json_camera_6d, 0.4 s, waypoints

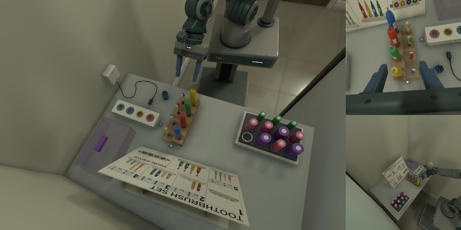R 51 -148 677, -13 83 54, -89 -34 30, 58. Camera 775, -11 -42 -90
{"arm": {"position": [0.051, -0.148, 0.677], "rotation": [-0.435, 0.439, -0.787, -0.891, -0.338, 0.303], "gripper": 0.058}}

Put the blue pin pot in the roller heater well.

{"arm": {"position": [-0.032, -0.155, 0.744], "rotation": [-0.607, 0.330, -0.723, -0.743, -0.557, 0.370], "gripper": 0.058}}
